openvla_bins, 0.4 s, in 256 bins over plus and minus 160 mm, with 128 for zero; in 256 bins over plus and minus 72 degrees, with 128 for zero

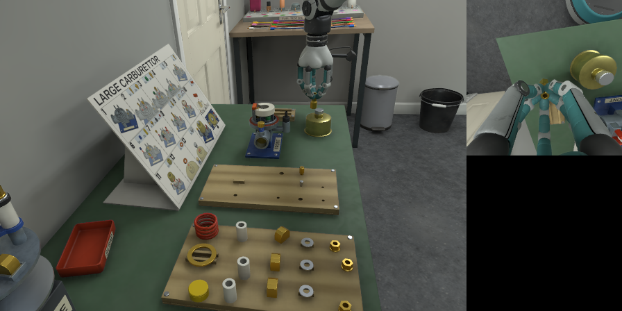R 252 -193 1097, 7 86 50, -95 21 -22, 9, tips 0 -12 146, 13 -4 146, 9 11 146, -7 10 146, -10 -4 146. Base. Camera 492, -7 -85 -51

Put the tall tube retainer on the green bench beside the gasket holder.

131 143 139 129 130 130 0 128 128 128 128 128 128 128 128 128 128 128 128 128 128 128 128 128 128
